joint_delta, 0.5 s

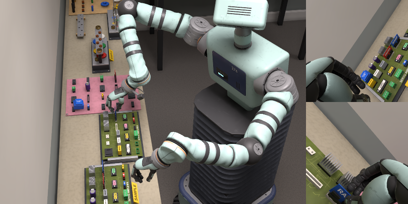R joints 109 73 -117 127 -161 86 -82, 496 -272 869, 7 -4 -100, 86 -50 8, 6, tips 12 30 104, 20 49 106, 5 49 105. L joints 81 41 -23 60 101 -102 11, 681 200 1024, 0 0 -100, -71 70 0, 10, tips 13 -28 105, 18 -51 105, 4 -51 106. Torso joints 194. Base. Camera 1195 930 2160, -44 -59 -67, -80 60 0

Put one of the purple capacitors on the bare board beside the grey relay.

R517511504506517505484501t501500500i500501500m500501500 L500500500500500500500499i500500501m500500500 B500500500
